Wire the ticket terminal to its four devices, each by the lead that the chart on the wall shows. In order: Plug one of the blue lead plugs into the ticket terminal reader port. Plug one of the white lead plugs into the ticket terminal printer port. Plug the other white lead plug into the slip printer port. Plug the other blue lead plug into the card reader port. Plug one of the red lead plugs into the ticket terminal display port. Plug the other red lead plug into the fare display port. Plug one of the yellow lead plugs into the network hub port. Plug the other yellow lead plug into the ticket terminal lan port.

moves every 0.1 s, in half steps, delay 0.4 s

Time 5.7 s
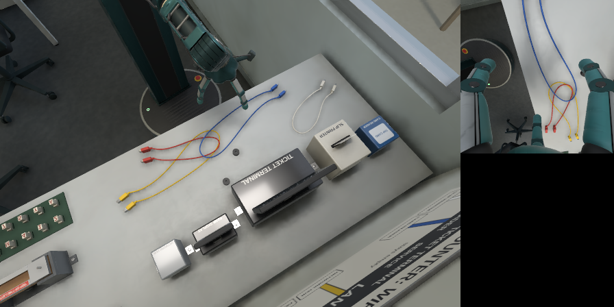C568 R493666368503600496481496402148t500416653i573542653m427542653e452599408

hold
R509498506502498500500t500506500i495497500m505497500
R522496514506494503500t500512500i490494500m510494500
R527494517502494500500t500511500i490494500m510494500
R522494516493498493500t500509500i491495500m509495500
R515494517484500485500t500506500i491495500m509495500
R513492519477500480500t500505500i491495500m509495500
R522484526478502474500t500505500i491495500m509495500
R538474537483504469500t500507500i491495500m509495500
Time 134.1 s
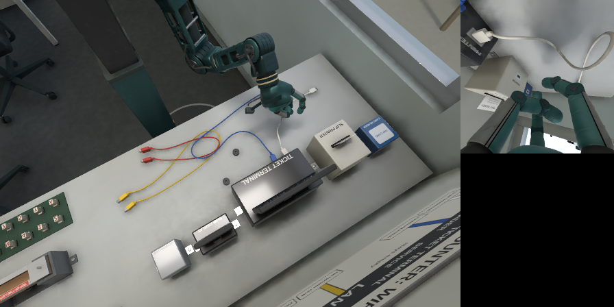C568 R547672351562578494529484594027t500529607i516509653m485509652e472663402

R501500506522520480500
R501500506524522480500
R503500509524522480500
R503500509524522482500
R501502508524522482500
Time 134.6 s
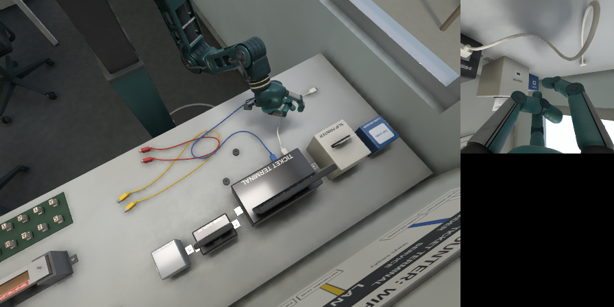C568 R548672353576565495541459581027t500529607i516509653m485509652e468664404

R501500506524522482500
R503500509524522482500
R503500509523522484500
R503500509523522484500
R503502509523522484500
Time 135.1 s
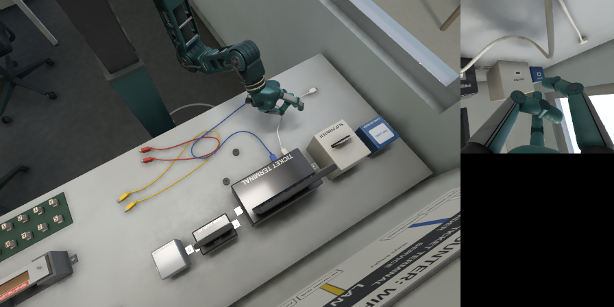C568 R549672355585552491546435560027t500529607i516509653m485509652e464665407

R503502509525522484500
R503500509525522484500
R503500509525522484500
R503500509525522486500
R503500509527522486500
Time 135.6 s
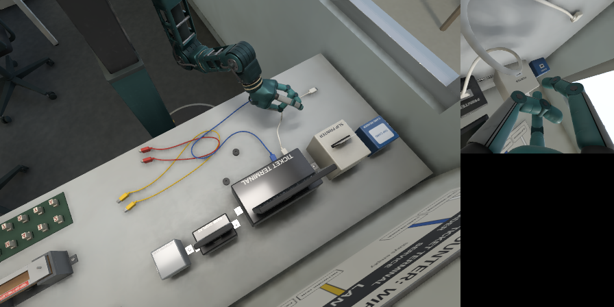C568 R550672357590541482545417534027t500529607i516509653m485509652e460665410

R503500509527522486500
R503500509527522486500
R503500509526522488500
R503500507526522488500
R505500507526522488500
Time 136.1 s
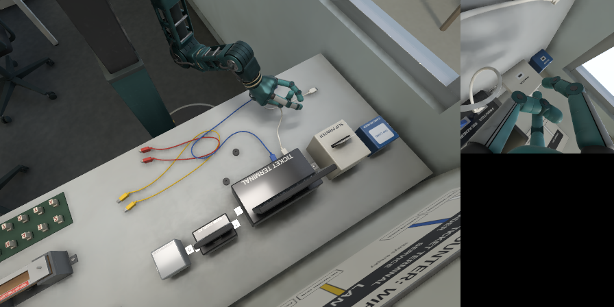C568 R550672359590534472536407503027t500529607i516509653m485509652e458665412

R505500509528520489500
R503500509528520491500
R503498509528522491500
R505498507528522491500
R505500507528520491500
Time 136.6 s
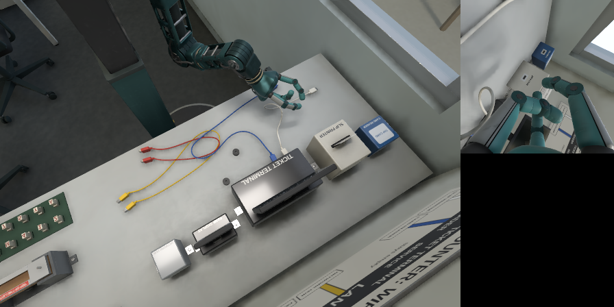C568 R551672361586532461523407473026t500529607i516509653m485509652e457665412

R505500509530520491500
R503500509530520491500
R503500507530520493500
R503500507530520493500
R505500507532520493500
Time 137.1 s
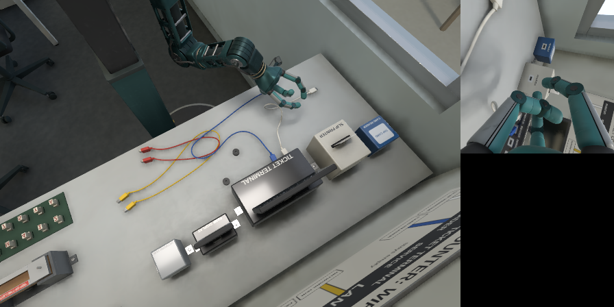C568 R552672363581537454507416446027t500529607i516509653m485509652e457665412

R505500507531518495500
R503500507531518495500
R503500507531518495500
R505500507531518495500
R505500507531518495500
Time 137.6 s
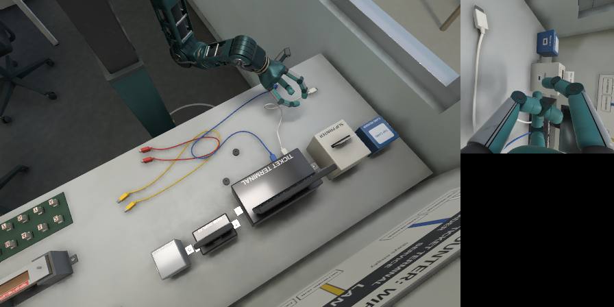C568 R553672365574546450489436424027t500529607i516509653m485509652e459665411

R503500507533516496500
R503500507533516498500
R505500507533516498500
R505500507533516498500
R503500507535514498500
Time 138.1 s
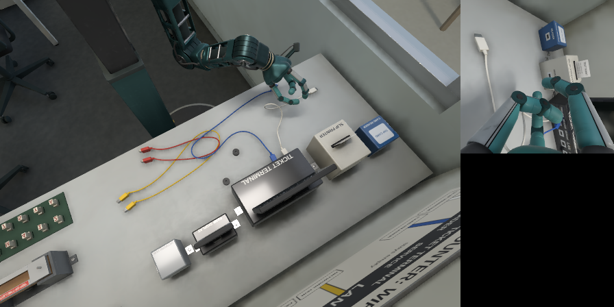C568 R554672367568557454473461412026t500529607i516509653m485509652e462665409

R503502507533512500500
R504502503520508500500
R502500500
hold
hold
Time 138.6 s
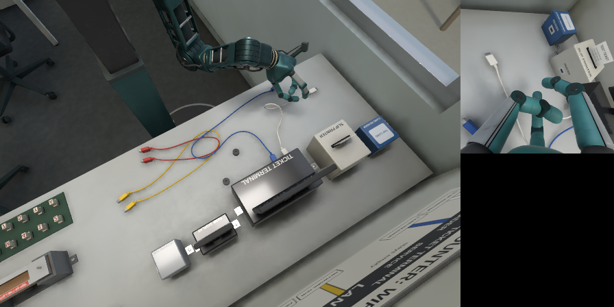C568 R554673369563569465459491409027t500529607i516509653m485509652e465665406

R502500502514504500500
R503502505528510501500
R505502505535512500500
R505502507535512500500
R503502507536510500500
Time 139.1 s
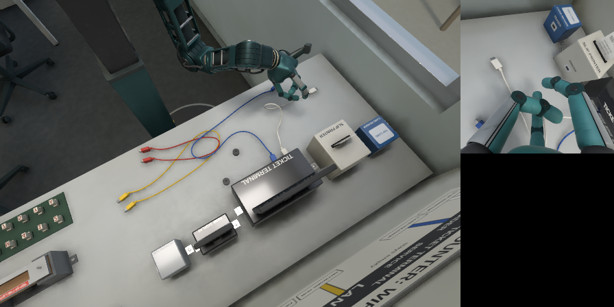C568 R555673369562572468457497410027t500529607i516509653m485509652e466664405

R505502507536510500500
R505504505536510502500
R505506507536508502500
R505506507536506502500
R505506507536506502500
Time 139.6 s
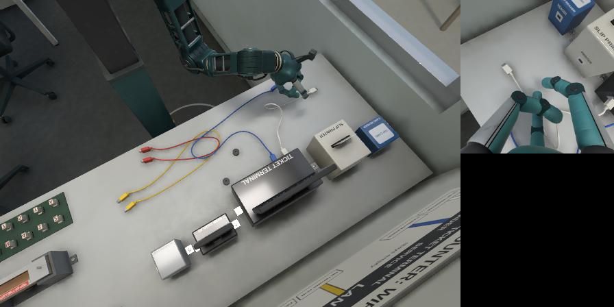C568 R556674371559580487447525419027t500529607i516509653m485509652e468664402

R507506507536506502500
R507508507536506504500
R506512509536504504500
R508514510534502504500
R510518512530502503500
